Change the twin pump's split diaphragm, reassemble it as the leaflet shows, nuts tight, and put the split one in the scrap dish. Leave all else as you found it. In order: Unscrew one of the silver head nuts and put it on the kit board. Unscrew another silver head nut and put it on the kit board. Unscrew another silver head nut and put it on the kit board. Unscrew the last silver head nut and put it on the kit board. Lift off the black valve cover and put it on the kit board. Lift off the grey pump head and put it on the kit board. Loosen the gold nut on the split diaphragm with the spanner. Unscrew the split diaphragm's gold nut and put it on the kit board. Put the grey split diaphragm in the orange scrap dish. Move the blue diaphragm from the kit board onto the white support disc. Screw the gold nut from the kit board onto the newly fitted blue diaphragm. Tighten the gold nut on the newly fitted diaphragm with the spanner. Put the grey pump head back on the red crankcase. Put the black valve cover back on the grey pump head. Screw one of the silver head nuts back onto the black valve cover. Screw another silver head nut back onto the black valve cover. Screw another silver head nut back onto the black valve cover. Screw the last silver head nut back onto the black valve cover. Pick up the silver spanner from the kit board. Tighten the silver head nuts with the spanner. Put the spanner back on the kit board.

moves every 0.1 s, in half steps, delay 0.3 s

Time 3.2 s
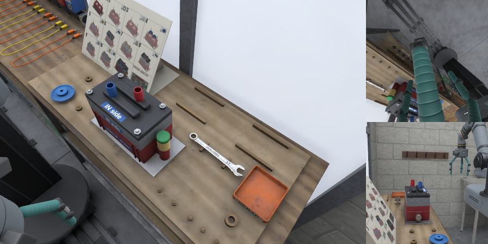C554 R437615265499600500434500425128e396523303

hold
B501500502
B503500507
B505500513
B508500520
B511500527
B514499533
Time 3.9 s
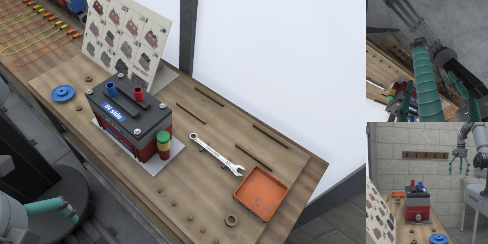C554 R439615266500600500435500424128e397523303

B516499539
B519499545
B522497551
B526496557
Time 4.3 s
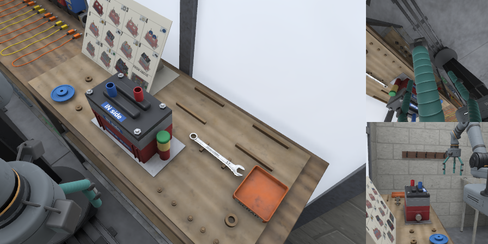C554 R450615273499600500442500419128e404523306

B528495561
B531492565
B532490569
B535488573
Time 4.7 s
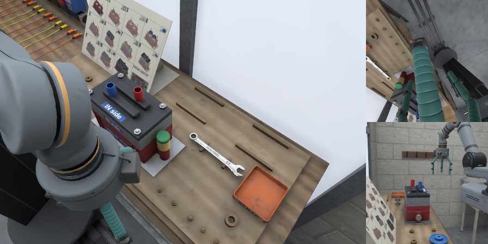C554 R468614288499600500456500410128e417523313

B536485575
B537482579
B537479580
B537476581
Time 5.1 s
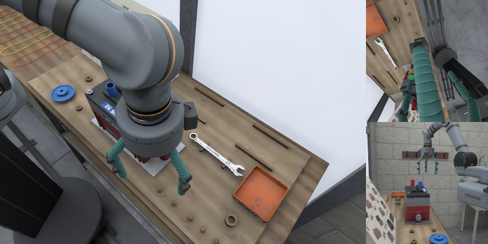C554 R489615308499600500476500403128e433523322

B536474582
B534471583
B532469583
B530467583
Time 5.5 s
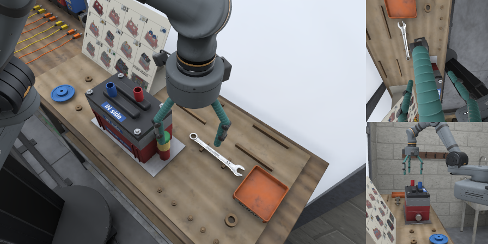C554 R505615333499600500501500400128e448523333

B527466581
B525466580
B521466577
B517467574
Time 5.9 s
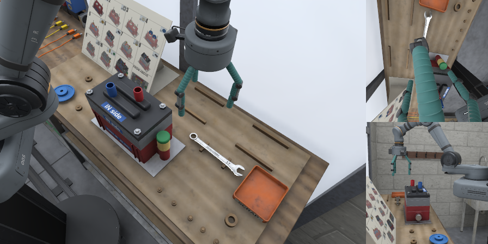C554 R512615356499600499526500403128e457523342

B515469571
B512470567
B509471563
B507475558
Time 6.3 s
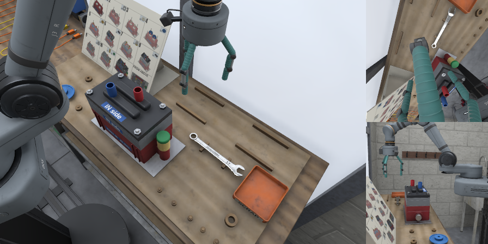C554 R510615376499600499548500412128e460523350

B505477554
B503480548
B503482543
B502485536
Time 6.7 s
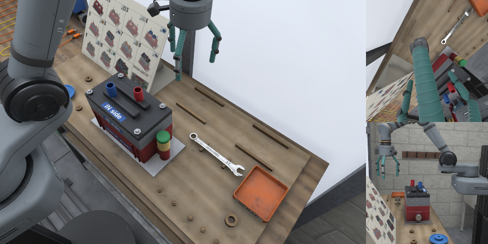C554 R502615390500600499564500423128e458523355

B501488530
B500491524
B500493518
B500496510
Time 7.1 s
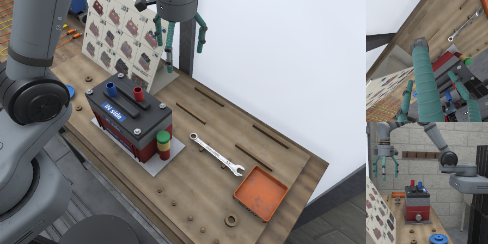C554 R494615397500600499573500432128e454523358

B500499504
hold
hold
hold
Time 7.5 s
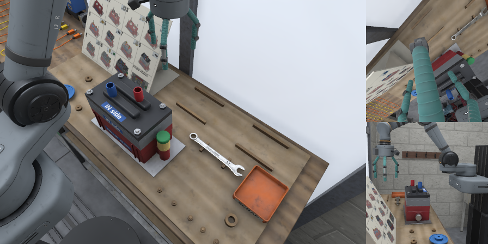C554 R490615400500600499576500435128e452523358

hold
hold
hold
R498484499500502500500
